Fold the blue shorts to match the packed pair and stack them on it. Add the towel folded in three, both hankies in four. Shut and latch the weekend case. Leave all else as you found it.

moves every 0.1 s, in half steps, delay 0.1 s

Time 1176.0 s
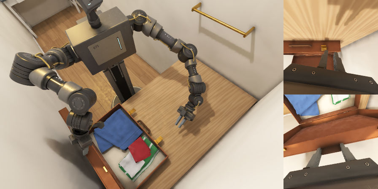C559 R401676287465588469565500424060e378597343 L521760332443552437562477425019e545695433

R540506534
R540508534503500497500
R543510536503500497500
R544512538
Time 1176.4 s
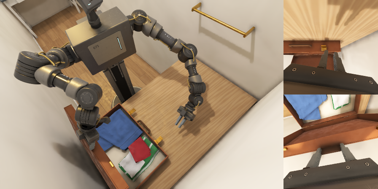C559 R407678292465589470565500424060e382597344 L521760332443552437562477425019e545695433

R546516539503500497500e530498515
R546518539e533494520
R546520539504500495500e531496519
R544522538
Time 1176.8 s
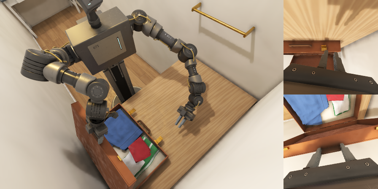C559 R415681299466589471565500424060e388597347 L521760332443552437562477425019e545695433

R544524538
R544524538503502497500
R543526536
R541528535503500497500
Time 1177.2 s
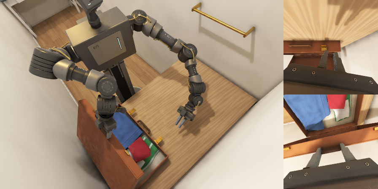C559 R424686307467590472565500424060e394598349 L521760332443552437562477425019e545695433

R540528534503500497500
R538528532
R535528530504500495500
R535530527
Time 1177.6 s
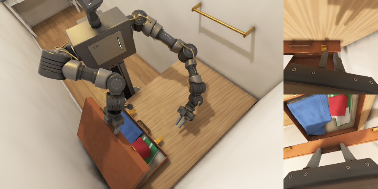C559 R431691313468591472565500424060e400602349 L521760332443552437562477425019e545695433

R533528526
R530526523
R527526520503502497500
R524522518
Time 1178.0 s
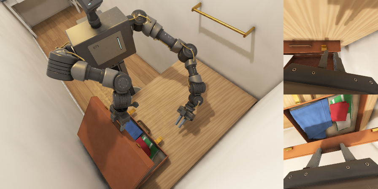C559 R437697318469591473565500424060e405605350 L521760332443552437562477425019e545695433

R521520515
R518518513
R515514510503500497500
R512512508
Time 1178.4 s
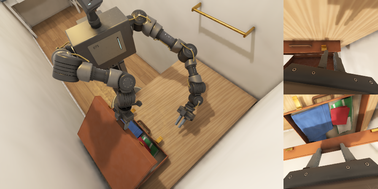C559 R441702321470592474565500424060e408608350 L521760332443552437562477425019e545695433

R509508505
R507504504
hold
hold
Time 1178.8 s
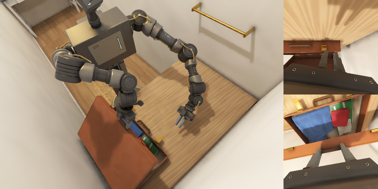C559 R442704322470592474565500424060e409610350 L521760332443552437562477425019e545695433

hold
R504500501
R506502502
R507506504
R510510506
R513514509
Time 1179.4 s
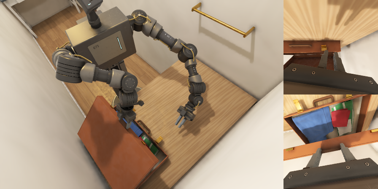C559 R443704323470592474565500424060e410610350 L521760332443552437562477425019e545695433

R517518511503500497500
R518522513
R520526514
R521530515503502497500
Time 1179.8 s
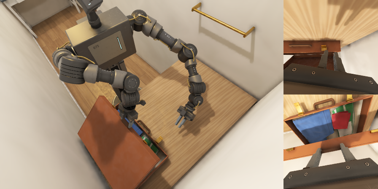C559 R445707325471592475565500424060e412613350 L521760332443552437562477425019e545695433

R523534517
R523536517
R523540517503500497500
R523542517
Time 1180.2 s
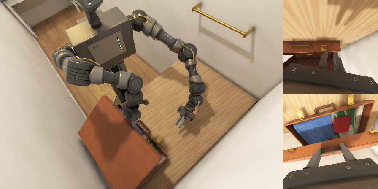C559 R449714328472593475565500424060e416618350 L521760332443552437562477425019e545695433

R523544517503502497500
R521546515503502497500
R521546515
R520548514503500497500
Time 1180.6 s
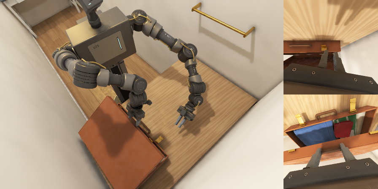C559 R453723332473593476565500424060e420624351 L521760332443552437562477425019e545695433

R520548514
R518548513503502497500
R517546511503502497500e508548491
R513544509
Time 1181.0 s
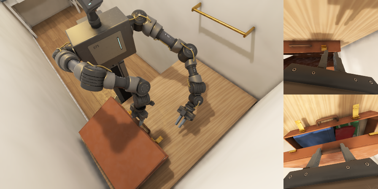C559 R456732335473594477565500424060e425632351 L521760332443552437562477425019e545695433

R512544508503502497500
R510538506503502497500
R509536505
R507532504
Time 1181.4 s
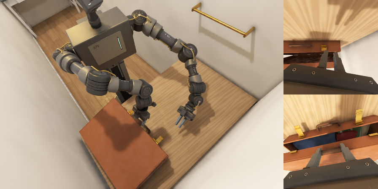C559 R458740337474594478565500424060e426640351 L521760332443552437562477425019e545695433

R506528502503502497500
R504522501
R504518501e496522492
R503512500e496522492
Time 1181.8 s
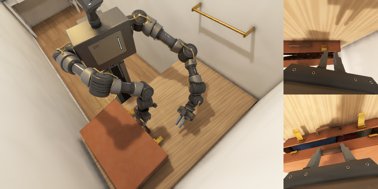C559 R460746338475594478565500424060e428644351 L521760332443552437562477425019e545695433

R503510500e493520489
hold
hold
hold
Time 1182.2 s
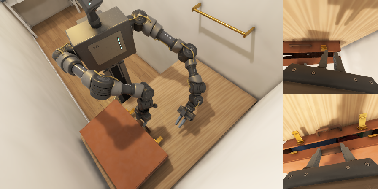C559 R460748338475595479565500424060e427648350 L521760332443552437562477425019e545695433

hold
R501502498
R501506498
R501508498
R501508498
R501508498
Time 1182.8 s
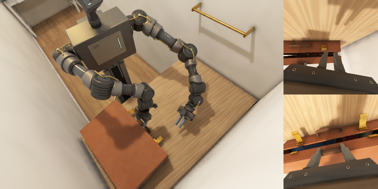C559 R460749338475595478565500424060e428649350 L521760332443552437562477425019e545695433

R501508498
R501508498
R501508498
R501508498
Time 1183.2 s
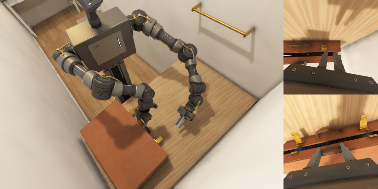C559 R461751338476595478565500424060e428650351 L521760332443552437562477425019e545695433

R501508498
R501508498503500497500
R503508497
R501508498
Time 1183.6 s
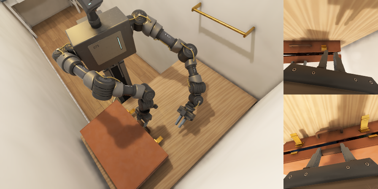C559 R461752339476595479565500424060e428651351 L521760332443552437562477425019e545695433

R501508498
R501508498
R501508498
R501508498
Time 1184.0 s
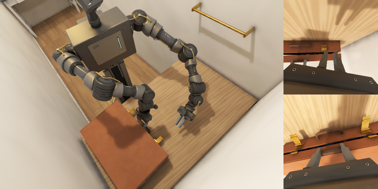C559 R461754339476595479565500424060e428652351 L521760332443552437562477425019e545695433

R501508498
R501510498
R503510497
R503508497
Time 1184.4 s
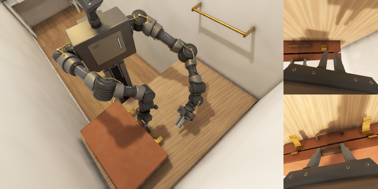C559 R461755339476595479565500424060e429654351 L521760332443552437562477425019e545695433

R503508497
R503508497
R501508498
R500508497
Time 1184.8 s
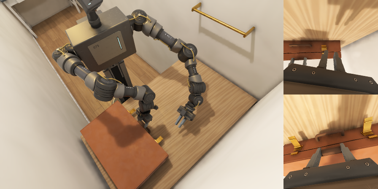C559 R461757339476595479565500424060e429655351 L521760332443552437562477425019e545695433

R501508496
R501500498500500500500
hold
hold
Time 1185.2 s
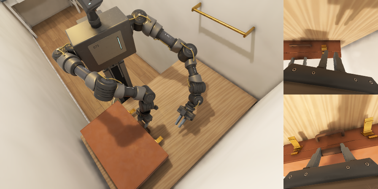C559 R461758339476595479565500424060e429655351 L521760332443552437562477425019e545695433

hold
R500500497
hold
R500500497501500498510
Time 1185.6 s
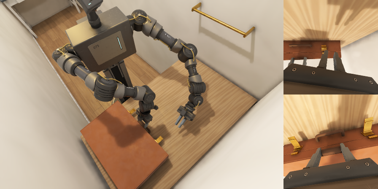C559 R461758339476595479565500424060e429655351 L521760332443552437562477425019e545695433

hold
hold
hold
R500500500500502500508
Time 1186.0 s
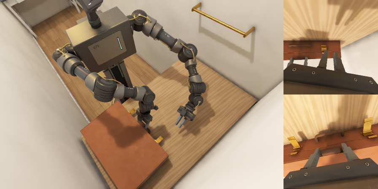C559 R461758339477595480565500424070e429655351 L521760332443552437562477425019e545695433

hold
R500500500500500500500
hold
R500498500
R500492500 L496504499503498503500
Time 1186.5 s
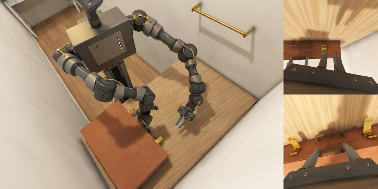C559 R462758339477595480565500424078e429655351 L521760332443552437562477425019e545695433

R500486503 L490510497506494505497
R503478503 L484518494511492509500
R503472503 L478522492515488510500
R502468501 L474528491518486513495
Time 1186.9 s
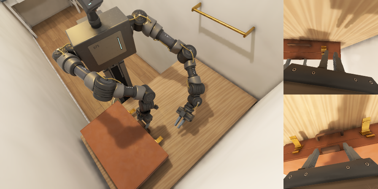C559 R462754339477595480565500424078e428653351 L519763331443553438565484426016e544696432

R499468502 L472530489520484514493
R497472497503500497500 L469530487517488511500
R491480492502500494500 L468528486512492508500
R481484479505500491500 L462530486
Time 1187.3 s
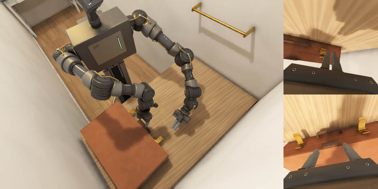C559 R462749339478596481565500424078e427649350 L514768329444556439573498431008e539700428

R469486468506500490500 L462530486504500498492
R458490459508500488500 L463528485503502497500
R452494454508502488500 L466524484503502497500
R453496457506502490500 L468520486
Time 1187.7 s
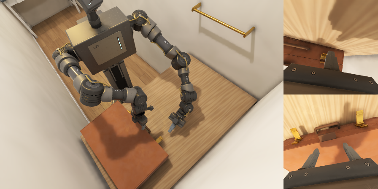C559 R455746333485598484565498424078e417645341 L506774326444558441573500431000e534703424

R456500462505500491500 L472516487501500498500
R459506468504500493500 L476514488
R462512468502500494500 L481512489
R461518469502500494500 L481510489
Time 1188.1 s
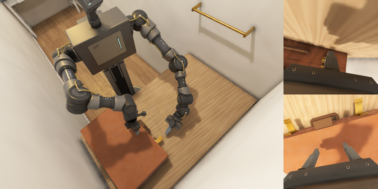C559 R447747325491599488564496424078e404643332 L501778323444559441573500431000e529705420

R462522470502500494500 L481510489
R465524473504500495500 L485508493
R471524475503500497500 L487504494
R477520483 L494502495
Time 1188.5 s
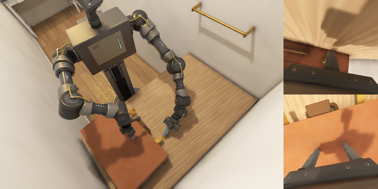C559 R439751319495599490564495424078e395645327 L497779321444559441573500431000e525706417

R485514490500500497500 L495500496
hold
R497502497
hold
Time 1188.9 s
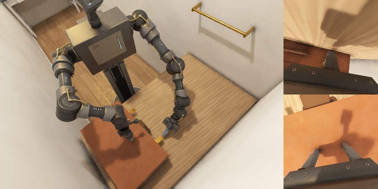C559 R437754317496599490564495424078e391647325 L496780321444559441573500431000e524706417

hold
R500504500
R498512499
R498518499
R498520499
hold
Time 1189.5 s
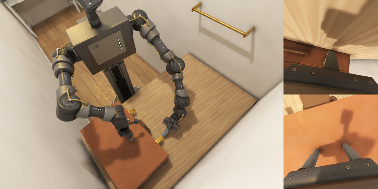C559 R437754317496599490564495424078e391648325 L496779321444559441573500431000e524706417

hold
hold
R500520497
hold
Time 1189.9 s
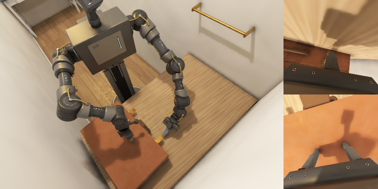C559 R437754317495599491564496423078e391648325 L496779321444559441573500431000e524706417

hold
hold
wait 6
L500502494
L496502492
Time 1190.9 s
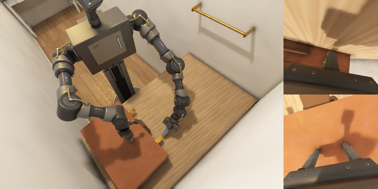C559 R437754317495599491564497423078e392648325 L496779321444559441573500431000e524706417

L492502491
L491502489
L491502489
L492500488
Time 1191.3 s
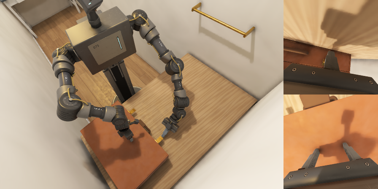C559 R437754317495599491564497424078e392648325 L495779320444559441573500431000e523706415

L493500489
L492500488500502500500
L491500489
L491500489
